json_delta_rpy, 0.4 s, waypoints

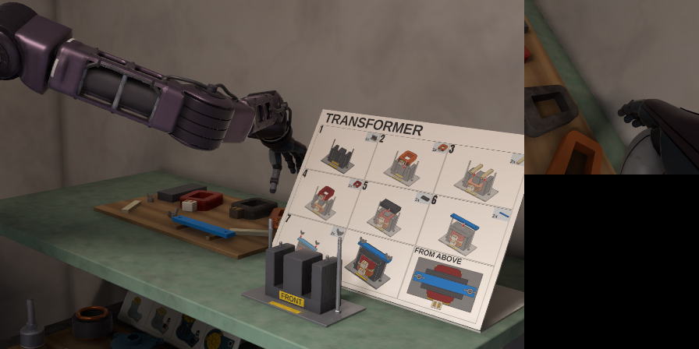R 520 -493 99, 10 -8 -99, 98 -14 11, 81, tips 13 -24 96, 18 102 96, 3 102 98, -11 103 94, -24 99 76. Base. Camera -964 -830 454, 94 25 -22, 25 -97 1

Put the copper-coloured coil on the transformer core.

{"arm": {"position": {"x": 9.7, "y": -0.7, "z": -26.6}, "rotation": {"roll": 4.3, "pitch": 5.5, "yaw": -1.5}, "thumb": {"thumb_x": -0.1, "thumb_y": -0.1, "thumb_z": -0.6}, "index": {"index_x": 0.1, "index_y": 0.6, "index_z": -0.9}, "middle": {"middle_x": 0.0, "middle_y": 0.4, "middle_z": -0.4}, "ring": {"ring_x": -0.1, "ring_y": 1.0, "ring_z": -0.2}, "little": {"little_x": 0.1, "little_y": 0.5, "little_z": 0.5}}, "base": {"forward": 0.6, "left": -0.3, "turn_left": 0.0}}
